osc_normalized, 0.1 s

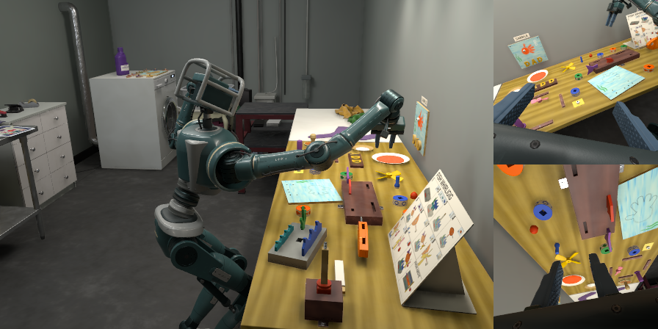R 590 -374 256, 27 43 -86, -85 53 0, 38. L 253 327 341, 69 -67 -27, -71 -55 -44, 110. Base. Camera -443 -1616 709, 35 88 -32, 93 -37 -3

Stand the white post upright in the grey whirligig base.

[0.000, 0.000, 0.000, 0.000, 0.000, 0.000, 0.32, 0.000, 0.000, 0.000, 0.000, 0.000, 0.000, -1.00, 0.003, -0.004, -0.020]
